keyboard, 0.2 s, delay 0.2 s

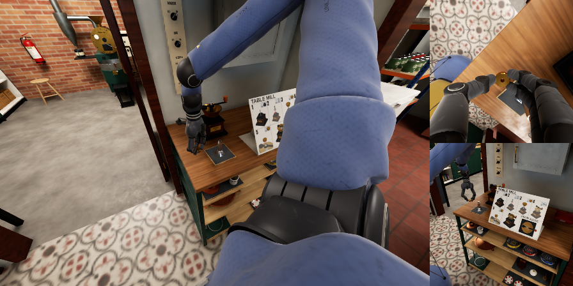R -89 493 540, 0 100 2, 34 -2 94, 20, tips 0 -22 176, 15 21 177, -15 21 178. Base. Head -46 40. Camera 577, 0 65 76, 100 0 0

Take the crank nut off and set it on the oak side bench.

> a2 f10 s9 x15
